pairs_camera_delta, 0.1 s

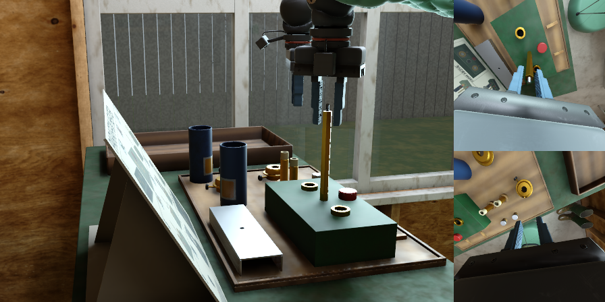R 165 -121 1240, 0 97 25, 2 -25 97, 29. L 173 -58 908, 0 97 25, 91 10 -40, 24. Camera 388, -1 -97 -24

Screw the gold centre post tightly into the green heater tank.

R: position x=+0 y=+0 z=+0 | L: position x=+0 y=+0 z=+0 rotation rx=+0.0 ry=-2.9 rz=-0.7
